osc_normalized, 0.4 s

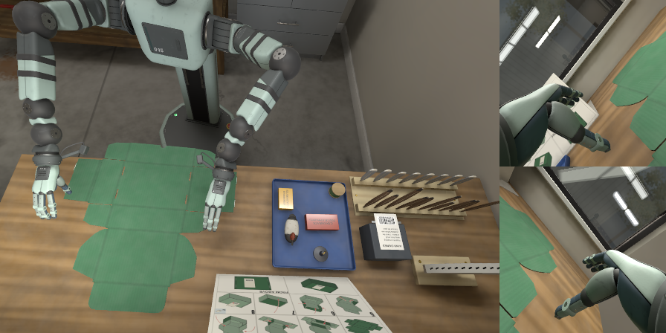R 735 -134 929, 47 13 -87, 84 23 49, 81, tips 13 -11 103, 18 89 104, 3 90 105, -11 90 102. L 675 303 930, 50 -1 -87, -87 0 -50, 81, tips 13 10 103, 18 -89 104, 3 -90 105, -11 -90 102. Base. Camera 839 398 1687, -42 -1 -91, -20 98 7

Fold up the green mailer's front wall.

[-0.523, 0.070, -0.025, 0.084, -0.123, 0.278, -0.57, -0.004, 0.107, 0.006, 0.000, -0.068, 0.006, 0.000, -0.072, 0.000, 0.000, -0.071, 0.000, -0.103, -0.030, 0.016, 0.003, -0.060, -0.410, -0.54, -0.004, -0.109, 0.008, 0.000, 0.068, 0.006, 0.000, 0.072, 0.000, 0.000, 0.071, 0.001, 0.000, 0.000, 0.000]
